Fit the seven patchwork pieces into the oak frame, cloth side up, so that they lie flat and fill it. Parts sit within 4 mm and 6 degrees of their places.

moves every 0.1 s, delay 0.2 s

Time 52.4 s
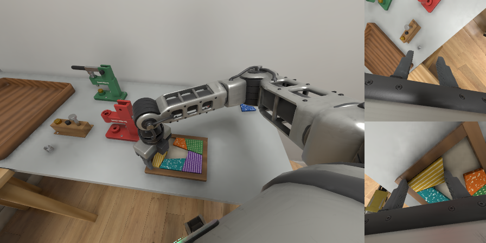C549 R478615302500600499557501582072e548555321 L414540293487593535533537413046e377519226 E474549

R500500500500500499508
hold
hold
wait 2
R500495500
R501490501
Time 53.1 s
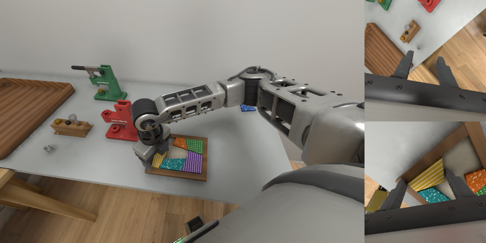C549 R478615302501600499557500582080e547555321 L414540293487593535533537413046e377519226 E474549

R504486506500501501500
R510484513501502502505
R519486524504505504500
R526490534507507506500
R533494543511510509500
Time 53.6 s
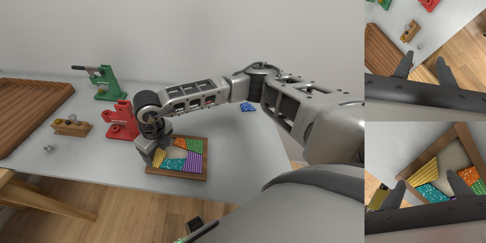C549 R480610305499600500558501581085e551552322 L414540293487593535533537413046e377519226 E474549

R537497549515512511500
R540499551517514511500
R540500551516516509500
R537501549513515506500e536491483
R535501545509514504500
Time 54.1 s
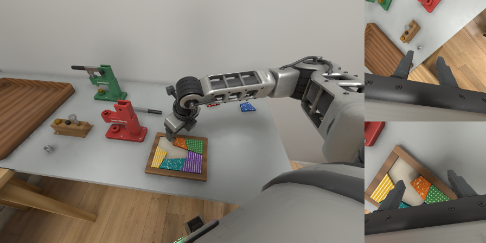C549 R496607325486597521571495570085e578548317 L414540293487593535533537413046e376519226 E474549

R532501542504513502500
R530502539498512499500
R532502541489512496500
R534503544481513495500
R532504542478511496500
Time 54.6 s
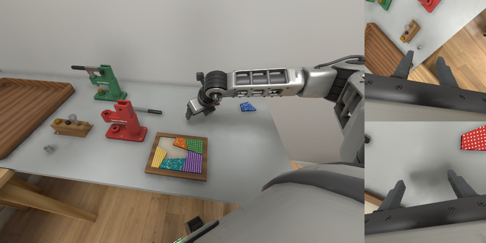C549 R517607352488591539589492545085e591544310 L414540293487593535533537413046e376519226 E474549

R528505537479509496500
R525507532484507497500
R521509528489506499500
R516514519494504499500
R509518511498503499500
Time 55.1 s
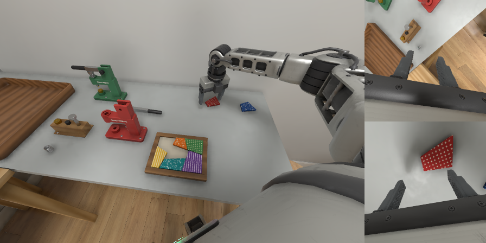C549 R533610373499600506595499530085e581544316 L414540293487593535533537413046e377519226 E474549

R504518505
R501513502
R501507500
hold
hold
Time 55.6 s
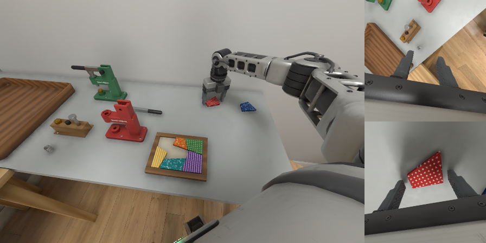C549 R538618379500600500597500525085e574547318 L414540293487593535533537413046e377519226 E474549

R500499501
R500499501500500500474
hold
hold
hold
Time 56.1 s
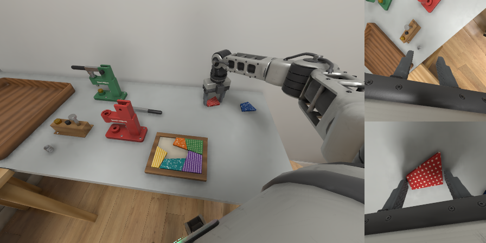C549 R538618379500600500597500525067e574547318 L414540293487593535533537413046e377519226 E474549

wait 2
R500495500500500500490
R499489499501498500500
R496483493502493500500
R493479486503487500500
R487481478507479500500 L500500500
R482486470512473500500
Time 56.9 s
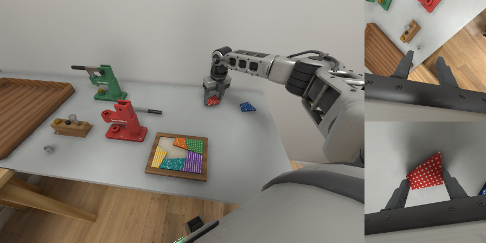C549 R537614378500600502595500530066e577545318 L414540293487593535533537413046e377519226 E474549

R481492466515470499500e527492486
R481495467517468498500e524493486
R481497468517467496500e518497488
R481498468516467495500e512498491
R480499469513466493500
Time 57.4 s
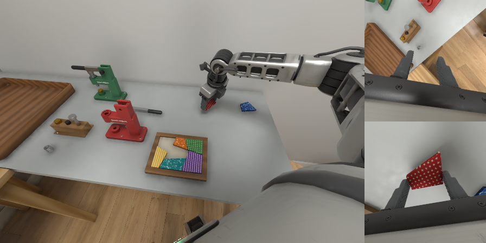C549 R528607363497597524570485570066e590541311 L414540293487593535533537413046e377519226 E474549

R481500469510465491500
R481501469504465490500
R482500470498465488500
R482500470494466487500
R482501470491466487500
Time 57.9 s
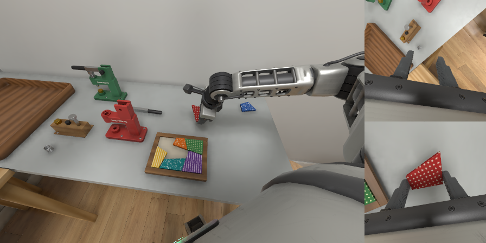C549 R518607346488591540511462592066e593541309 L414540293487593535533537413046e377519226 E474549

R482501470490466487500
R482501469489466488500e476497515
R481501468489466489500e474498515
R480501467489467491500e471500514
R481501467491470493500e470501512
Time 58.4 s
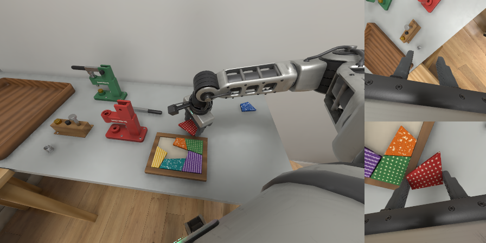C549 R508607329492598517445481581066e584541315 L414540293487593535533537413046e377519226 E474549

R482502469494474495500
R484504472497480497500
R487506478498486498500
R492507488499492500500
R497508496
